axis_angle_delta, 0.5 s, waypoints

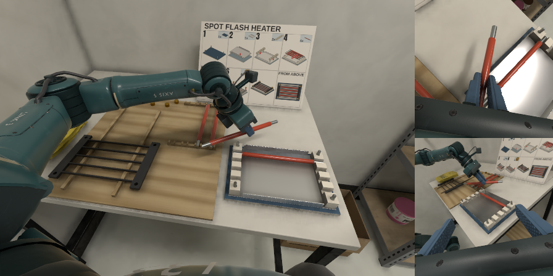R 436 -244 196, 29 91 -31, 95 -30 0, 110. L 557 122 87, 40 -34 -85, -63 -77 1, 13. Base. Camera 104 36 470, 66 31 -68, 43 -90 0

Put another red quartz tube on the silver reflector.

right position: 0.0 0.0 0.0
left position: -3.2 -10.7 -0.3; rotation: 0.01 -0.01 -1.00 28.9; gripper: 0.9
